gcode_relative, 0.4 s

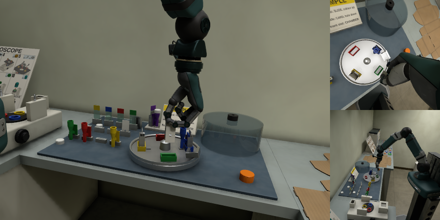R 377 -352 127, 1 60 -80, -1 -80 -60, 0, tips 16 47 119, 20 42 64, 5 41 112. Base. Camera -186 -270 313, 96 -12 -26, -10 -99 7

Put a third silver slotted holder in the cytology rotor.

G91 G1 X3.4 Y-0.4 Z0.2
